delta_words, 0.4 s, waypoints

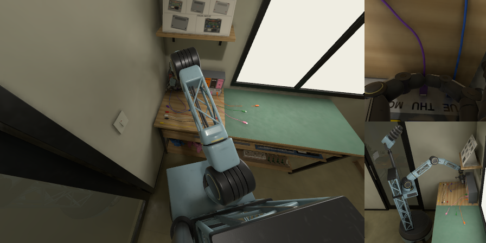R -52 808 942, 2 99 14, -99 0 14, 0, tips 0 -13 158, 30 109 169, 0 8 161, -30 110 169. Base. Camera 1628, 0 82 58, 100 0 0

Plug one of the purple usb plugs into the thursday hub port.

R right 1 up 1 away 9 tipaway 0t500508495i500500500m500486492r500500500 B500500500
